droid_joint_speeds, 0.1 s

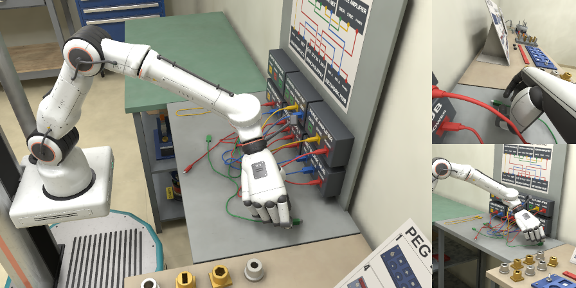R joints 19 27 90 -66 56 107, 694 -352 27, 38 -11 -92, -23 -97 2, 10, tips 24 44 155, 25 89 157, 9 62 106, -14 57 93, -30 55 84. Torso joints 320. Base. Camera 428 -953 775, 11 78 -62, 99 -16 -3

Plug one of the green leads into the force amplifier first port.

[0.04, -0.32, 0.48, -0.31, 0.08, 0.31, 0.93, 0.000, 0.000, 0.000, 0.000, 0.000, 0.000, 0.000, 0.000, 0.000, 0.000, 0.000, 0.000, 0.000, 0.000, 0.000, 0.000, 0.000, 0.000, 0.00]
